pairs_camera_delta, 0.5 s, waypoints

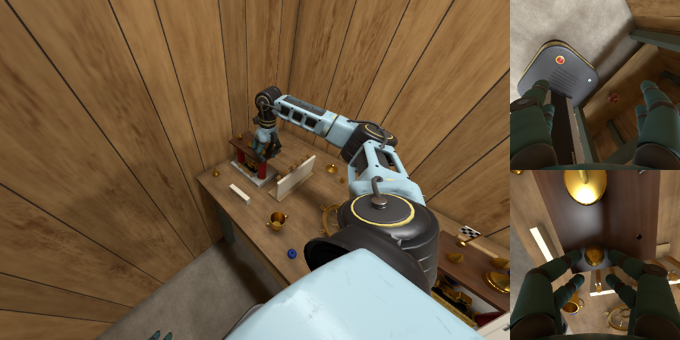R 43 -63 686, 0 71 71, 86 -36 36, 32, tips 19 -24 131, 19 24 131, -19 23 131, -19 -23 131. L -254 510 430, 21 42 89, 4 -91 42, 112, tips 19 66 131, 19 -66 131, -19 -66 131, -19 66 131. Base. Head -42 45. Camera 1373, 0 -71 -71

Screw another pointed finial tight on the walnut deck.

R: position x=+9 y=-14 z=+14 rotation rx=-0.2 ry=-48.7 rz=-48.6 thumb thumb_x=+0 thumb_y=+0 thumb_z=+0 index index_x=+0 index_y=+0 index_z=+0 middle middle_x=+0 middle_y=+0 middle_z=+1 ring ring_x=+0 ring_y=+0 ring_z=+0 | L: position x=+0 y=+0 z=+0 | base forward=+0 left=+0 turn_left=+0.0
